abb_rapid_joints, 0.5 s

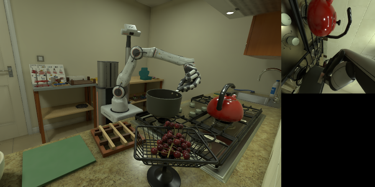R joints -40 16 88 -101 108 -2, 589 120 1128, -10 -87 -49, 99 -11 -1, 12, tips 23 48 176, 33 74 177, 9 90 177, -14 61 79, -31 60 72. Torso joints 417. Base. Camera 1023 -616 1296, -72 64 -26, 65 75 6
MoveAbsJ [-39.5,16.0,87.6,-101.0,108.3,-2.0], vmax, fine, tool0;
g_MoveTo 12.3;
Set_thumb [22.8,48.3,175.5];
Set_index [33.3,74.3,177.3];
Set_middle [9.1,89.6,177.4];
Set_ring [-14.1,61.4,79.2];
Set_little [-31.1,59.7,71.7];
Set_torso [416.9];
Set_base [0.0,0.0,0.0];

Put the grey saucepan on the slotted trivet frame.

MoveAbsJ [-34.6,9.3,97.8,-102.3,102.7,0.3], vmax, fine, tool0;
g_MoveTo 0.0;
Set_thumb [21.9,84.3,160.5];
Set_index [29.9,62.0,172.4];
Set_middle [8.1,68.5,167.4];
Set_ring [-14.3,61.8,78.9];
Set_little [-30.5,59.7,71.8];
Set_base [-0.2,0.0,0.0];
